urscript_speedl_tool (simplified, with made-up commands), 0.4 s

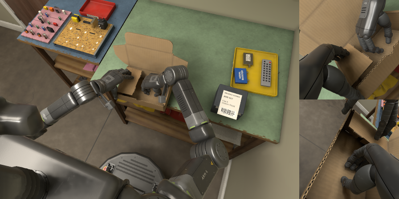R -51 824 423, 0 100 1, -93 0 37, 22, tips 16 28 123, 21 63 124, 4 66 124, -13 68 122, -28 70 109. L -176 769 433, 15 97 21, -60 25 -76, 96, tips 16 12 123, 23 -105 124, 4 -108 125, -12 -107 122, -28 -104 102. Base. Camera 1621, -7 90 43, 100 7 0

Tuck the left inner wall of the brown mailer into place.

right: speedl(in_tool([0.000, 0.001, 0.000, 0.00, 0.00, 0.00]), a=5)
right: rq_move(237)
right: set_thumb([0.000, 0.010, -0.003])
right: set_index([0.000, -0.006, -0.001])
right: set_middle([0.000, 0.000, 0.000])
right: set_ring([0.000, 0.000, 0.000])
right: set_little([0.000, 0.000, 0.000])
left: speedl(in_tool([-0.028, 0.020, -0.006, -0.17, 0.12, 0.60]), a=5)
left: rq_move(0)
left: set_thumb([0.000, 0.000, 0.000])
left: set_index([-0.003, -0.002, 0.000])
left: set_middle([0.000, 0.002, 0.001])
left: set_ring([0.000, 0.000, 0.000])
left: set_little([0.000, 0.000, 0.000])
set_base([0.000, 0.000, 0.000])
